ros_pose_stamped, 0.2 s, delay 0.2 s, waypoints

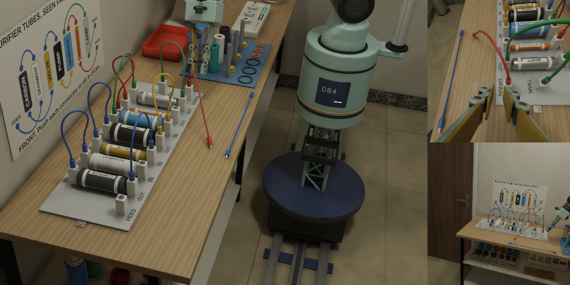R 367 -492 122, 47 7 -88, -11 -98 -14, 24. Base. Camera 2062 -25 1075, -79 -18 -59, -26 96 5
pose: {position: {x: 0.3671, y: -0.4923, z: 0.1219}, orientation: {x: -0.966, y: 0.073, z: -0.240, w: 0.055}}
gripper: {position: 0.0235}
base: {forward: 0.0000, left: 0.0000, turn_left: 0.000}

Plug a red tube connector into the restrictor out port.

pose: {position: {x: 0.3979, y: -0.4486, z: 0.1261}, orientation: {x: -0.933, y: 0.279, z: -0.191, w: 0.126}}
base: {forward: 0.0006, left: -0.0001, turn_left: 0.000}
